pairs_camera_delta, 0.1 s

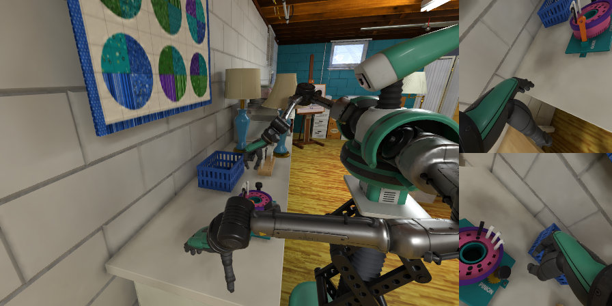R 100 61 934, -1 92 39, -99 -8 14, 7, tips 15 31 124, 16 63 126, 7 42 71, -10 41 63, -22 40 57. L -33 264 487, 0 94 33, 56 27 -79, 96, tips 15 17 120, 21 -111 122, 4 -112 123, -12 -112 118, -28 -109 99. Base. Camera 548, -1 -94 -34

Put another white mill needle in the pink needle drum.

R: position x=+29 y=-20 z=+65 rotation rx=+1.2 ry=+1.2 rz=-0.5 grip=+1 thumb thumb_x=+0 thumb_y=+0 thumb_z=+0 index index_x=+0 index_y=-1 index_z=+0 middle middle_x=+0 middle_y=+0 middle_z=+2 ring ring_x=+0 ring_y=+0 ring_z=+2 little little_x=+0 little_y=+0 little_z=+2 | L: position x=+0 y=+0 z=+0 rotation rx=-0.1 ry=+0.0 rz=+0.0 thumb thumb_x=+0 thumb_y=+0 thumb_z=+0 middle middle_x=+1 middle_y=+0 middle_z=+0 ring ring_x=+0 ring_y=+0 ring_z=+0 little little_x=+0 little_y=+0 little_z=+0 | base forward=+0 left=+0 turn_left=+0.0
